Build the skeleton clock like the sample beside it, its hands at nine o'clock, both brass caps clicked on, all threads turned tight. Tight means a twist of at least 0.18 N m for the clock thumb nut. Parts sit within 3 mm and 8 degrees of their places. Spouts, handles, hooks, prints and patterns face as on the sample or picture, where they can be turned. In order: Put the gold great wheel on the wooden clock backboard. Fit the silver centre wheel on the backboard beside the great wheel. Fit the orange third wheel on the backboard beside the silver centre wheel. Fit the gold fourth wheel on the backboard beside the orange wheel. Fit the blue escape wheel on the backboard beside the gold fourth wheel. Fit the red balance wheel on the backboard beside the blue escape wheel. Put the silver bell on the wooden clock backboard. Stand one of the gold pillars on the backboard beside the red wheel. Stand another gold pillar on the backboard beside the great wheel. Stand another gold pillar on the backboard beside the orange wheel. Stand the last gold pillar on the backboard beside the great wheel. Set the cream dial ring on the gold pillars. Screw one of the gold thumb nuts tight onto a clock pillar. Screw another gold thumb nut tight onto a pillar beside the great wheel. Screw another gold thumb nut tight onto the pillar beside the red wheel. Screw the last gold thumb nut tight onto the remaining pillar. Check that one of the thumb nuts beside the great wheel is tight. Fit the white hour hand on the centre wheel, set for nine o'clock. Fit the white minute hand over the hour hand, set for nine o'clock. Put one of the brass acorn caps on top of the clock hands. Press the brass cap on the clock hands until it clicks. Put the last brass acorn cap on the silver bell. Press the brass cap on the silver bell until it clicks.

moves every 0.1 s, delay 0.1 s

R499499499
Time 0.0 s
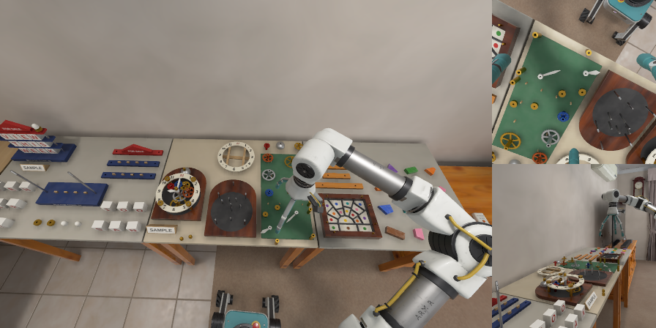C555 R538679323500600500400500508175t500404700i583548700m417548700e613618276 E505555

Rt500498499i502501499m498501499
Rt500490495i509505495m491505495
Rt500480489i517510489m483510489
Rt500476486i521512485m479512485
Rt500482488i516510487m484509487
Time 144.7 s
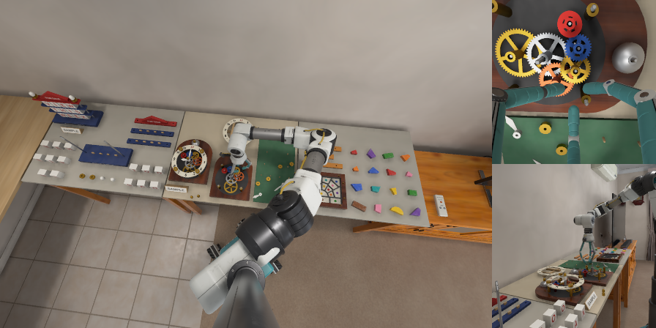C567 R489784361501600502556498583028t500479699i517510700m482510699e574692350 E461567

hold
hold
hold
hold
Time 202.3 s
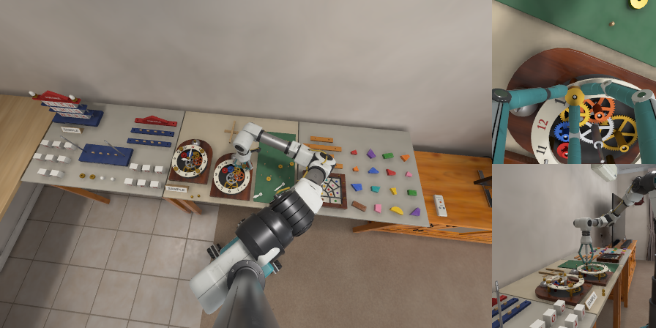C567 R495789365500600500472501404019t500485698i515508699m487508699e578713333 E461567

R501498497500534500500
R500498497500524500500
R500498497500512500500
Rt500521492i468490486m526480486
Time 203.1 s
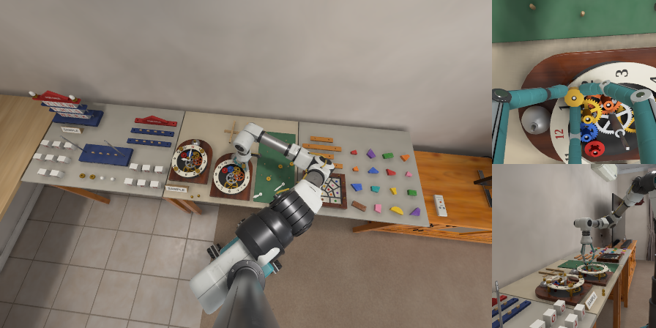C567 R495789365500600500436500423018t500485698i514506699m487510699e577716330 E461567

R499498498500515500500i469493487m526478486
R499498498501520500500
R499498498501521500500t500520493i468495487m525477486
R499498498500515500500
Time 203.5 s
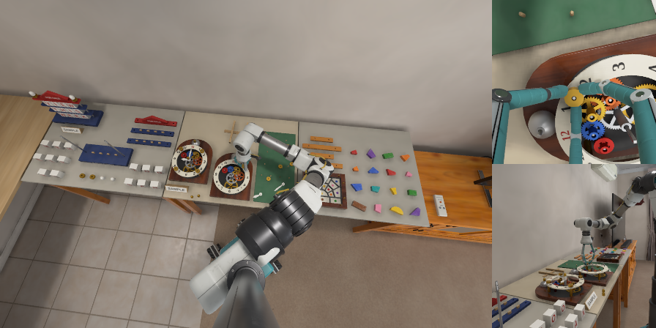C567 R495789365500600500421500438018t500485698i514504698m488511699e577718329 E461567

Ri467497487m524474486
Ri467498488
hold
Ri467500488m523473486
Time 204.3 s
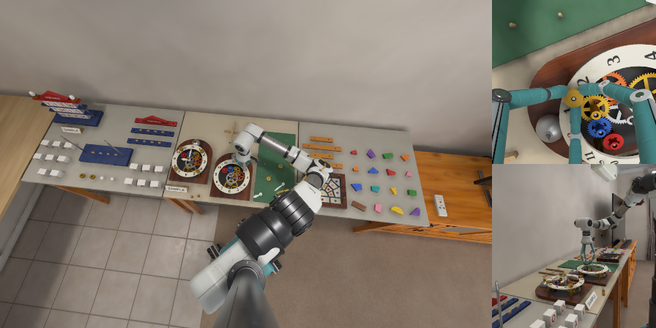C567 R495789365500600500414500449018t500485698i513505698m486510699e576719328 E461567

hold
hold
hold
R499498500500514500500e498507493
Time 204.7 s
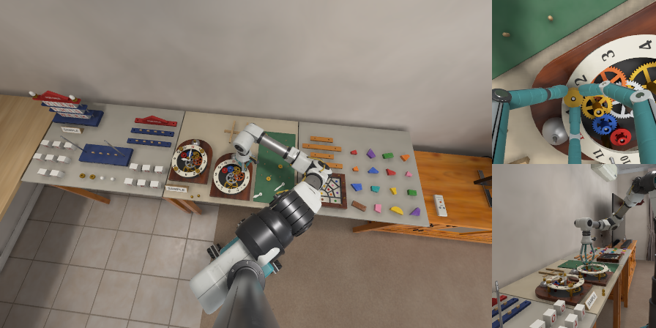C567 R495789365500600500409500458018t500485698i512506698m486510699e575721327 E461567

R499498500500525500500t500519493i467501488m524471485
R499498500501524500500
hold
R499498500
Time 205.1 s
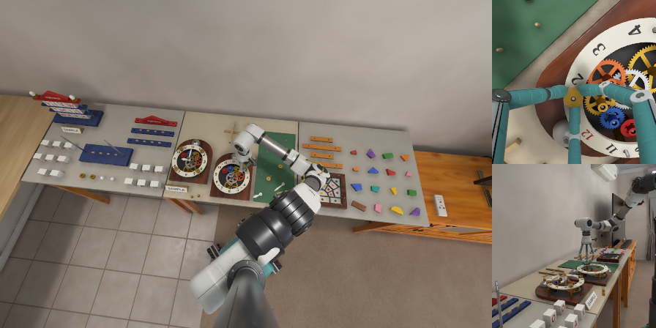C567 R495789365500600500402500479018t500485698i513506698m486510699e574723325 E461567

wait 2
R499497500t500510497i485497495m514486494
R499495500500500500500t500501500i500500501m500500501
R500487500500494500500t500499500i501501500m499500500
R501481499500485500500t500499500i500502500m498500500
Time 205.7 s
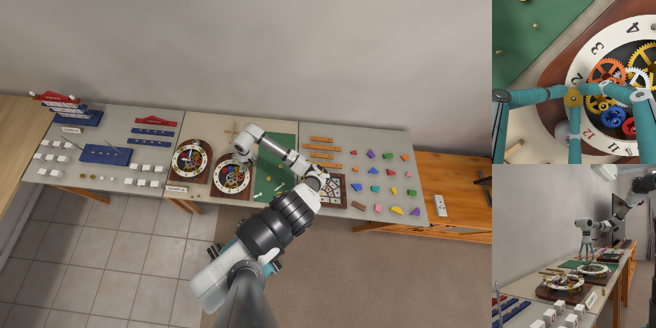C567 R495789365500600500402501481020t500484698i514505699m486511700e574724324 E461567

R506480497500471500500t500498499i500502499m498500499
R511487494500458500500t500493500i507504500m494503500
R514493493500451500500t500493501i507505501
R516497492500448500500t500494501m496502500
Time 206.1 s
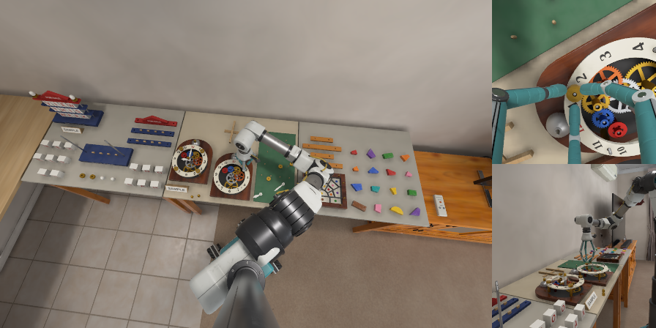C567 R498783365500600501417501445029t500479698i518509699m481512700e580715329 E461567

R515499492499448500500t500497501i503503500
R514500493499447500500m499500500
R514501494500448500500i501501500
R514502493500447500500e517474504
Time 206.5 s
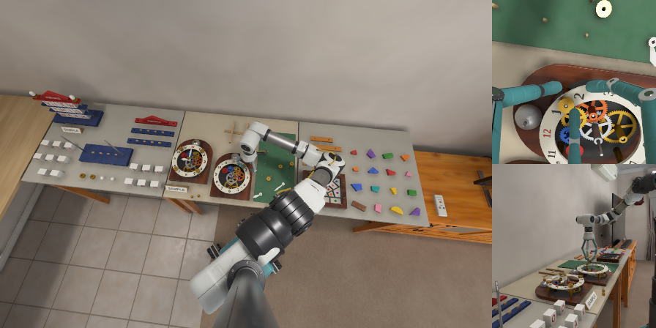C567 R503783362500600500468500405037t500475699i522513699m479513700e587704333 E461567

R514503493500447500500
R514503492500447500500
R515503493500448500500
R516504492500450500500
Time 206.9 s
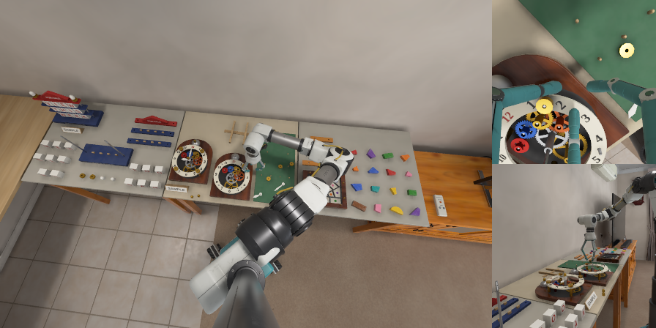C567 R508784360500600500533500405038t500475699i522513700m478513700e592695334 E461567

R521506490500460500500
R527508488500473500500
R537512484500486500500
R544517481
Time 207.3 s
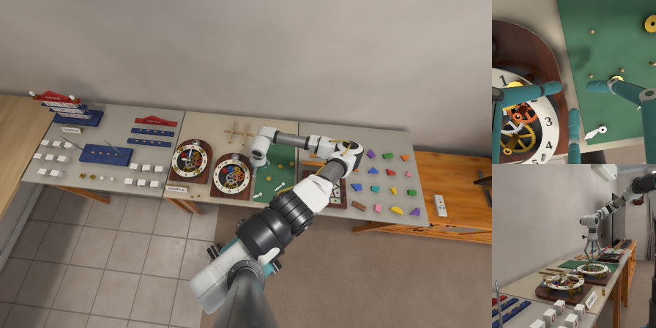C567 R517787357500600501571500430038t500475699i522513700m478513700e598683334 E461567

R542520482
R533520486
R519514491
hold
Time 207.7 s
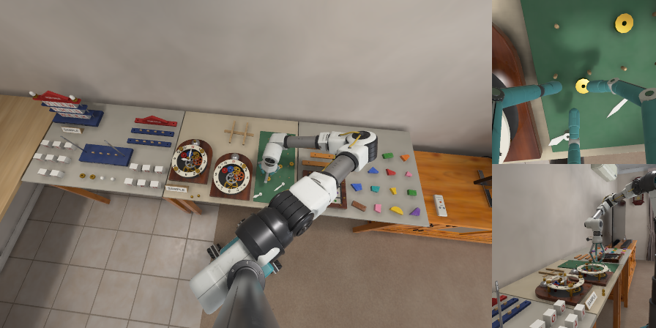C567 R529794352500600500573500432038t500475699i522513700m478513700e601671335 E461567

hold
hold
R499511499
R500522499
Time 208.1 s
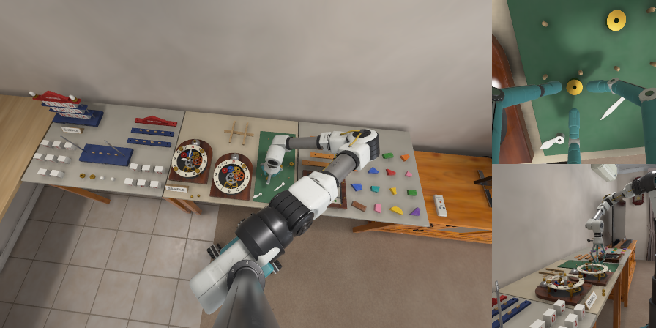C567 R531795351500600500573500431038t500475699i522513700m478513700e601670335 E461567

R500526498
R500520498
R500511498500500499500
hold
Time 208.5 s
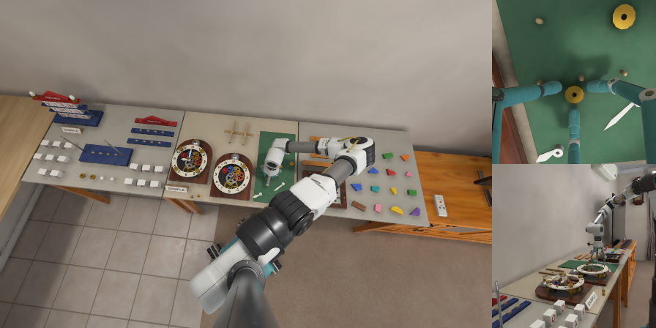C567 R531803351500600500573500431038t500475699i522513700m478513700e601679332 E461567

hold
hold
Rt500505500i496497500m504497500
hold
Rt500505500i496497500m504497500
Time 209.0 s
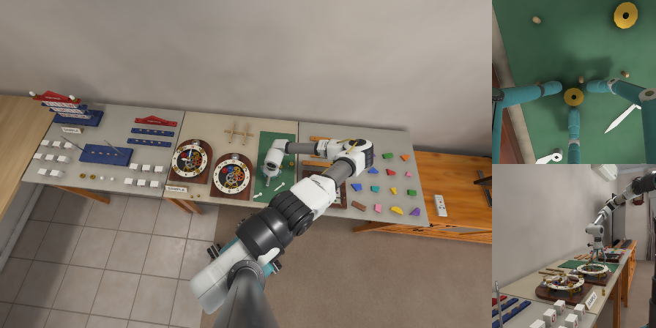C567 R532805351501600500573499431036t500476699i521512700m479512700e601680332 E461567

Rt500505500i495498500m505498500
Ri495498500m505498500
Rt500505500i495498500
Rt500499500i500499500m501500500
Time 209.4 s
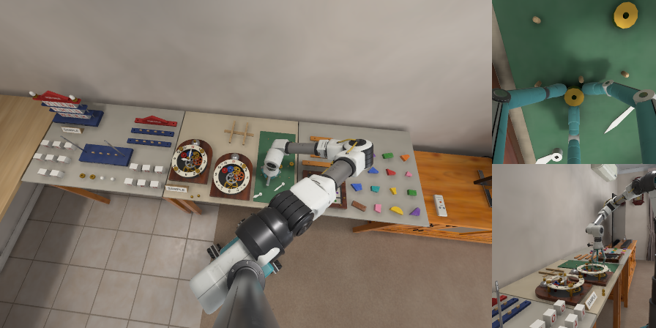C567 R532805351501600500573499431023t500483700i516509700m484509700e601680332 E461567

Rt500504499i494496498m505497498
Rt500506498i492495497m508495497
hold
hold
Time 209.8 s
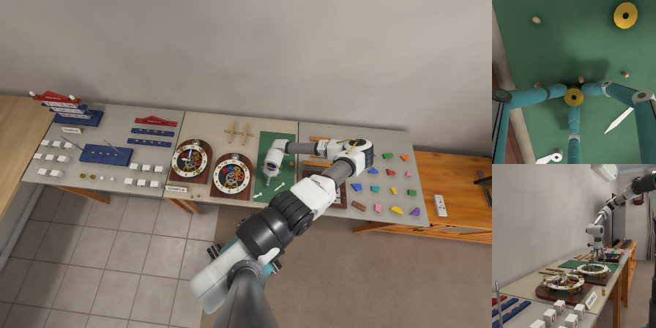C567 R532805351501600500573499431021t500483699i515509699m485509699e601680332 E461567

Rm506496498
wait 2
R499491499500497500500t500509497i489493496m511493496
R497482499500491500500t500511496i487492495m513492495
R490471498500477500500i486491495
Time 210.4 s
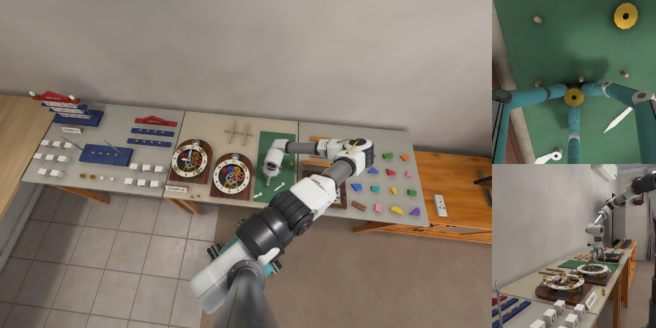C567 R531802351501600500575499434020t500484699i514509699m486508699e601678333 E461567

R481466496500464500500
R471467494500455500500m513491495
R465472493499451500500
R462478493499450500500
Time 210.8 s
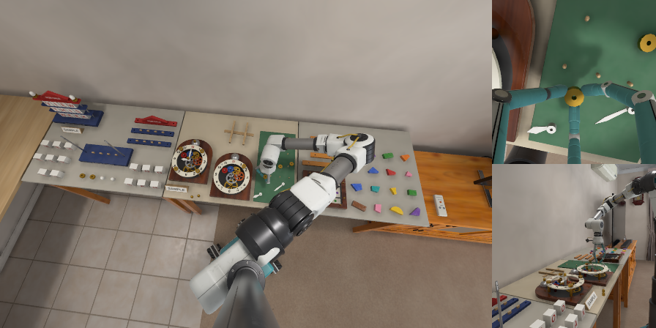C567 R523791350501600500598499479020t500484699i514509699m486508699e600678335 E461567

R461483493500449500500
R461486493500449500500
R461488493500450500500
R462490493500450500500
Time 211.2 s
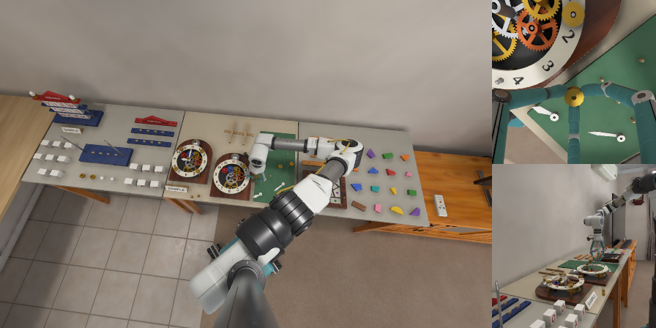C567 R509786348501600500591499541020t500484699i514509699m486508699e593690336 E461567

R462491493500449500500
R462491493500449500500
R462491493500449500500
R462492493500450500500
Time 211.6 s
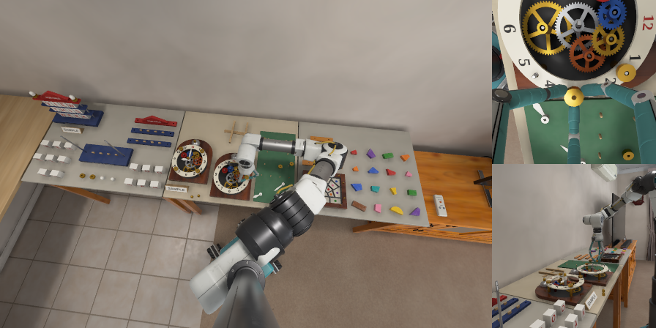C567 R495783346501600500549499587020t500484699i514509699m486508699e583700340 E461567

R462492493500449500500
R462492493500449500500e468515511
R461492493500449500500e466514511
R460493493500450500500
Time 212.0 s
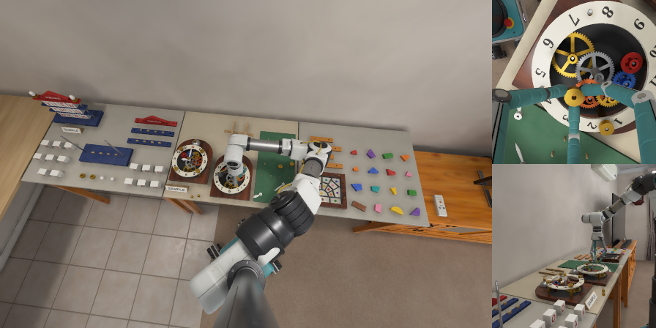C567 R482781344500600501488499599020t500484699i514509699m486508699e570707344 E461567

R458494492500450500500
R457497492500450500500i488490495
R457501492500450500500
R464508494500457500500
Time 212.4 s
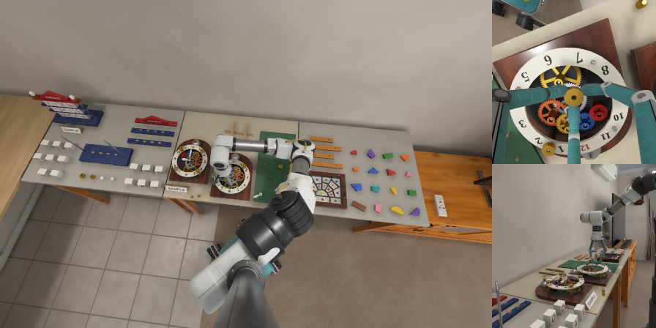C567 R469780342500600501438500578020t500484699i514508699m486508699e559709348 E461567

R474513495500465500500
R485513496500477501500i487491495m512491495
R492508498500487501500
hold
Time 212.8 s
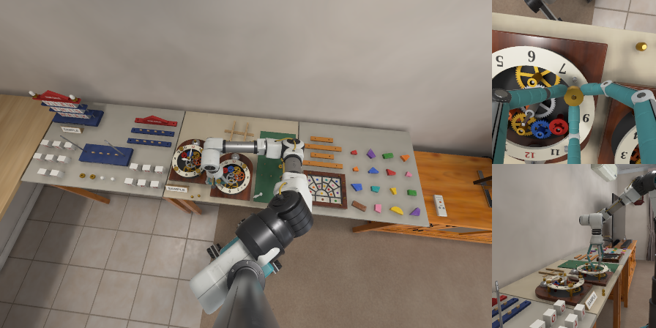C567 R460784341500600500411500546020t500484699i514508699m486508699e548711350 E461567

hold
hold
hold
R501499491e503504497
R501500485
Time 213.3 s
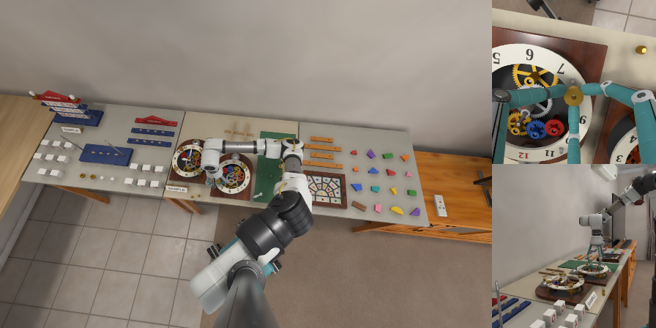C567 R460785340500600500411500545020t500484699i514508699m486508699e548711350 E461567

R501501485
R500502492m511490495
R500503497500505500500
R500503499500512500500
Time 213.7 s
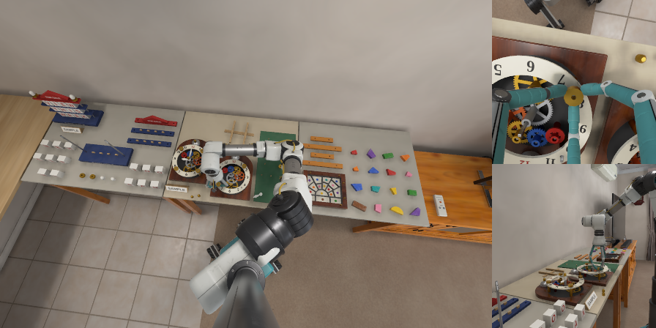C567 R460785337500600500411499546020t500484699i514508699m486508699e548712349 E461567

R500503499500518500500
R500503499500519500500
R500503498500516500500
R500503498500510500500
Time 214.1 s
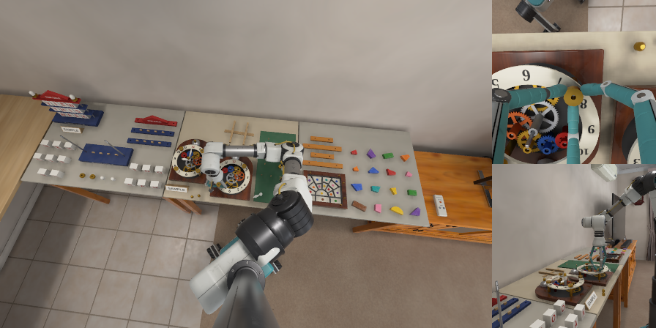C567 R460787337500600500424500565020t500483699i514508699m486507699e548714347 E461567

R500502498501505500500
R500501499
hold
R500499498500500500500
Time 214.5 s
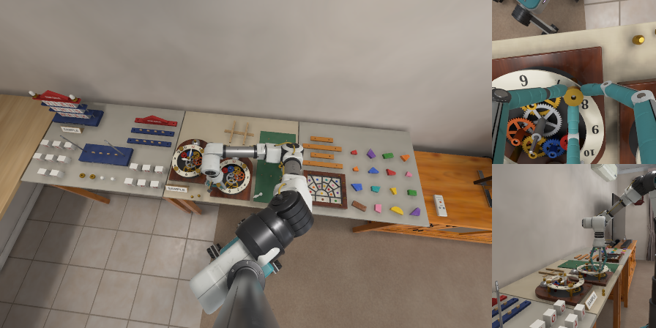C567 R460788337499600501427499568020t500484699i514508699m485507699e548715347 E461567

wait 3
R500499498500512500500t500512497i486489494m514491495
R500499499500525500500t500513496i485488493m516490494e503508492
R500499499500544500500m516489494
R500499498500558500500t500514496i484489493m515488494
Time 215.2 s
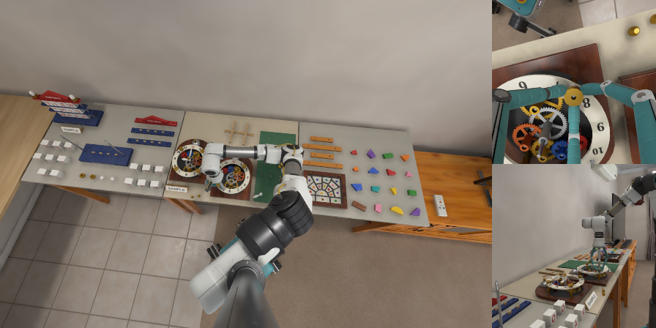C567 R460788337500600500448499585020t500484699i514507699m486508699e549718345 E461567

R500499498500566500500e502520481
R500499498500569500500m514488494
R501499499501570500500e502514485
R501499498501570500500e501506493
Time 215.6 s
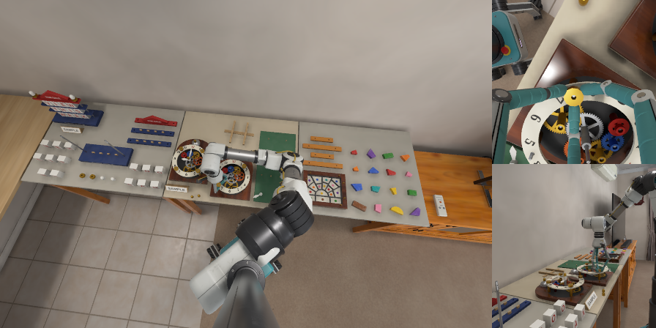C567 R460788337500600500528500596019t500484699i515507699m487508699e549724338 E461567

R500499498501570500500e501502496
R500499498500570500500e501500499
R500499499500570500500e502498501
R500499499500570500500e502498502
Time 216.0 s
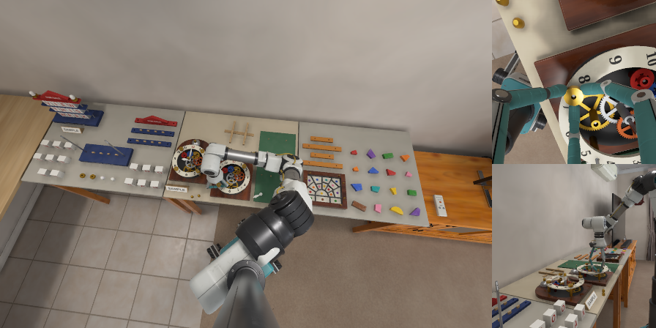C567 R460788337500600500587500550019t500484699i515507699m487508699e548725337 E461567

R500499498501570500500i483490493m513487494e502500500
R500499498501570500500e502501499
R500499498500570500500e502500500
R500499498500571500500e502501498
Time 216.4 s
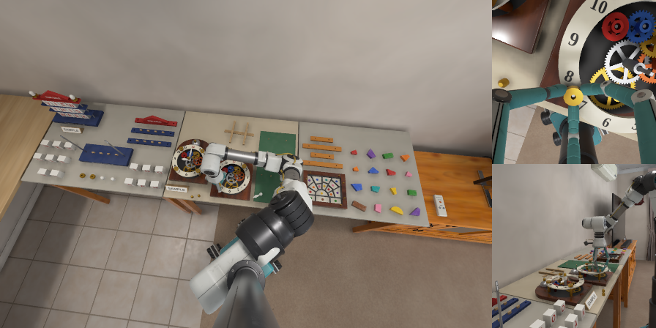C567 R460788337500600500590500456019t500483699i514507699m486507699e549725338 E461567

R500499498500571500500e502500499
R500499498500570500500e502499500
R500499498500570500500e502498502
R500499498500570500500e502500500
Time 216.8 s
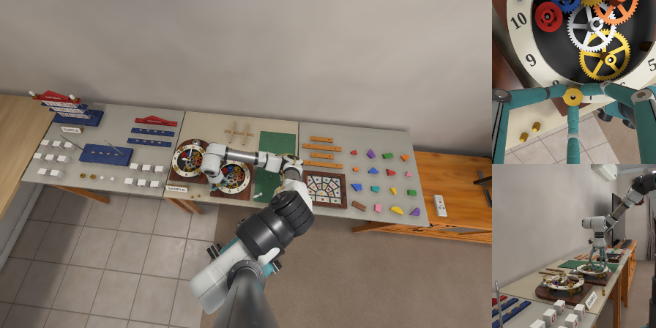C567 R460788337500600500524500403019t500483699i514507699m486507699e549725337 E461567

R500499498500570500500e502501498
R500499498500570500500e502500499
R500499499500570500500i485490494e502500499
R500499499500570500500e501502497
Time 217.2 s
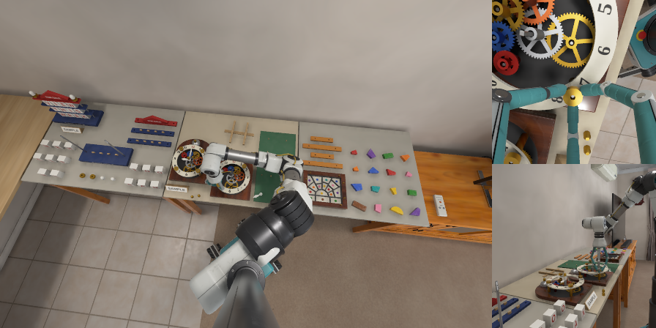C567 R460788337500600500441500419019t500483699i513508699m485507699e549726337 E461567

R500499499500570500500
R500499499500569500500
R500499499500564500500e497524471
R498498499500557500500e486542442
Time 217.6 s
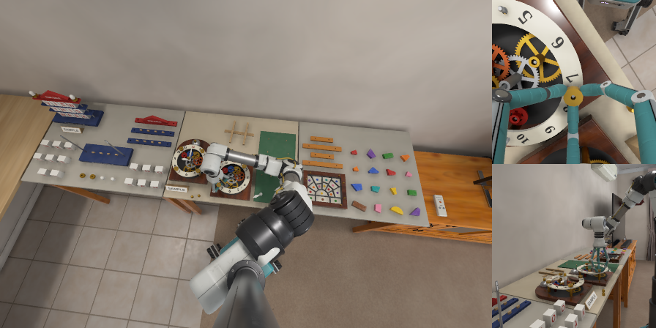C567 R460788337499600500400499491019t500483699i513508699m485507699e548731331 E461567

R499498499500547500500i486489494m515488493e476550422
R501499498500530500500e479537436
R501499498501514499500
hold
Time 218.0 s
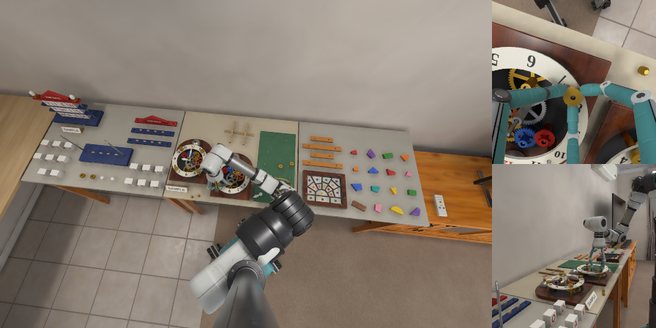C567 R460788337499600499406499533020t500483699i513508699m485507699e542743312 E461567

hold
hold
R500499498500496500500t500509497i491492496m510492496
R500499498500492500500t500502499i498498499m502498499
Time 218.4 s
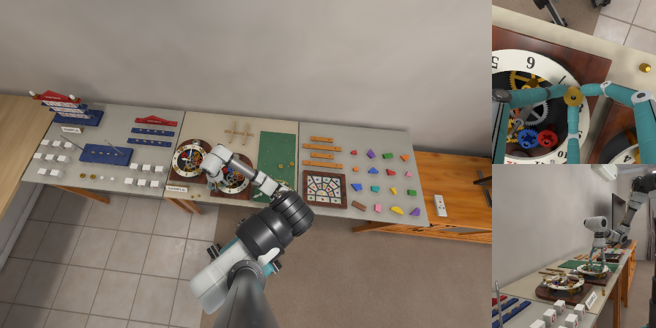C567 R460788337500600500406500535020t500484699i514508699m485507699e541745310 E461567

R500499498500484500500t500499500i501500500m499500500
R500499499500475500500t500498500i501500500m499500500
R499498499500458500500t500498500i502500500m499501500e518475543
R499498499500443500500t500497500i502501500m499501500e523459565
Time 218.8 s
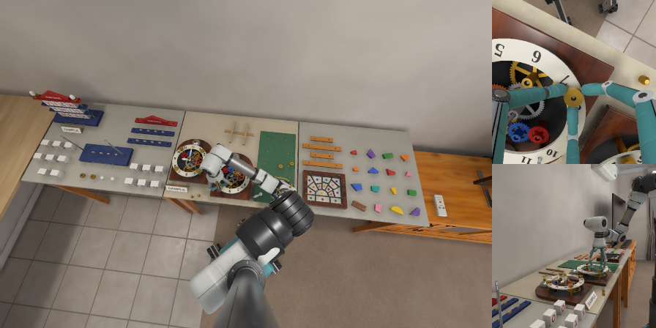C567 R460788337500600500400500505024t500481699i515509699m483508699e544741317 E461567

R500498500500433500500t500496500i504502500m497502500e521449572
R502500500499430500500t500497500m498502500e515451560
R502499499499430500500t500498500
R501499498499430500500m500501500
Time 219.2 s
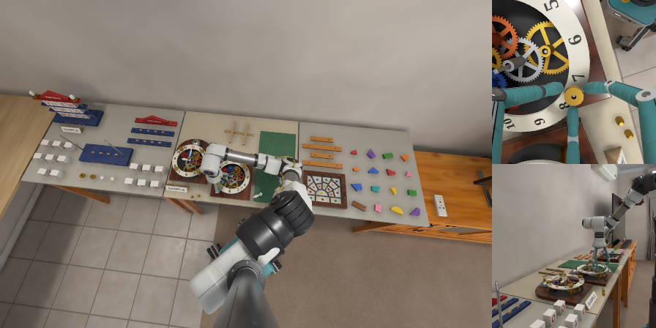C567 R460788337500600501430501428032t500477699i519511699m481510699e549725338 E461567

R500499498500429500500m500501500
R500499499500429500500i501501500
R500498499500429500500
R500498499499429500500
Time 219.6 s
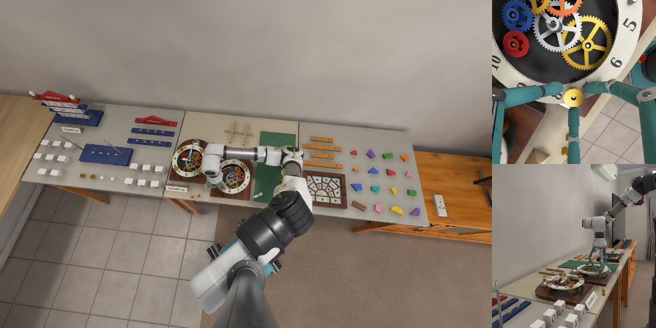C567 R460788337500600501511500401033t500477699i520511699m481511700e549717346 E461567

R500498499500429500500
R500499499500429500500
R499499498500429500500
R500499499500429500500e499487509
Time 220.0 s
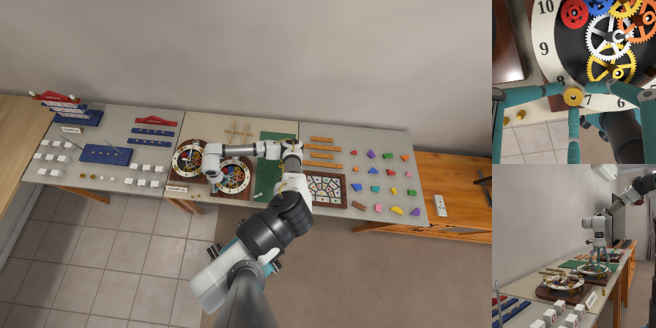C567 R460788337500600500584500446033t500477699i520512699m481511700e548710351 E461567

R500498498500429500500
R500498499500429500500
R500499498500429500500
R499499499500429499500
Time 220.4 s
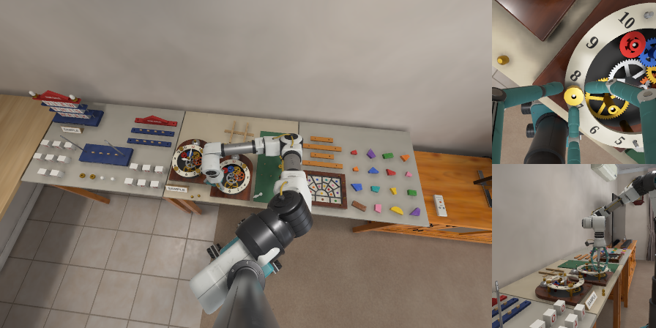C567 R460788337500600500595500531033t500477699i520512699m481511700e546705355 E461567

R500499499500429499500
R500498499500429500500
R500499499499429500500
R500499499499429500500
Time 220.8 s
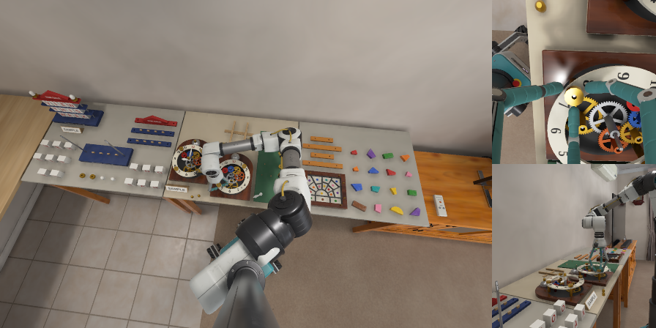C567 R460788337500600500537500593033t500477699i520512699m481511700e545699358 E461567

R500499498500429500500
R499498499500429500500
R500498498500429500500
R500499499500433500500
